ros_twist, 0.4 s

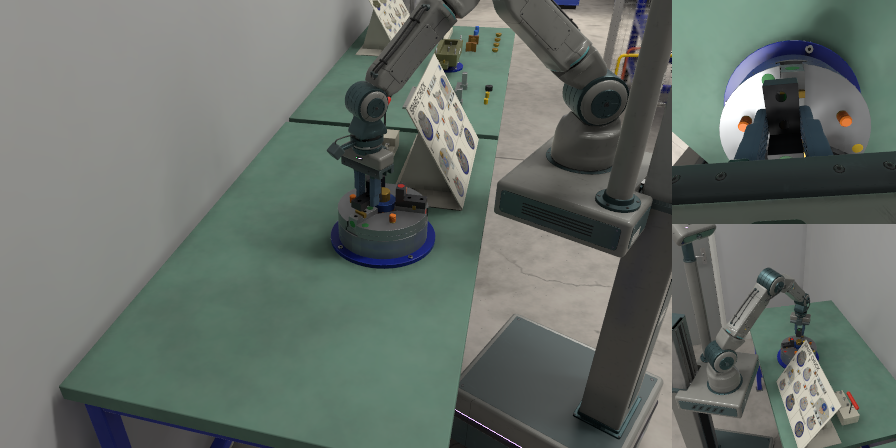R 360 451 984, 0 0 -100, 100 -8 0, 30. Base. Camera -357 1365 1679, 56 -62 -55, -76 -65 -4

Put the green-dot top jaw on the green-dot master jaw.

twist: {linear: {x: 0.020, y: -0.004, z: -0.029}, angular: {x: 0.00, y: 0.02, z: -0.04}}
gripper: {position: 0.020}
cmd_vel: {linear: {x: 0.000, y: 0.000}, angular: {z: 0.000}}
